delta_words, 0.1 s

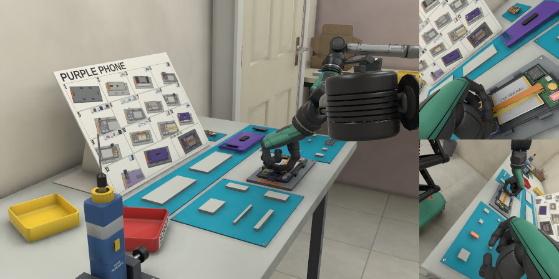R 363 338 1245, 1 100 0, -48 1 -88, 5, tips 18 32 106, 18 61 108, 6 43 74, -10 40 66, -21 39 60. L 167 398 951, 0 100 0, 91 0 -41, 0, tips 17 -40 106, 21 -50 107, 6 -45 63, -10 -43 56, -22 -42 51. Base. Camera 1263, 0 31 95, 100 -1 0

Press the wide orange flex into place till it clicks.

R right 0 open 1t500500500i500499500m500500500r500500500l500500500 L right 4 up 5 away 9 open 1t501493496i500506496m500500500r500500500l501500501 B500500500
